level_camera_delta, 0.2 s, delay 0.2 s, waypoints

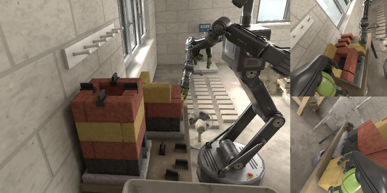R 240 723 1441, -24 97 1, -16 -3 -99, 43, tips 15 7 125, 19 86 126, 6 43 74, -10 40 66, -21 39 60. L 261 353 1048, -1 100 0, 59 1 -81, 44, tips 15 -6 124, 15 -87 126, 6 -43 74, -10 -40 66, -21 -39 60. Base. Camera 813, -3 44 90, 100 7 0

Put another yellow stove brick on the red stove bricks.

R482500504501502501501t500499500i494502499m500500500r500500499l500500500 L500501500500500500501t500500500i501500500m500500500r500500500l500500500 B500500500
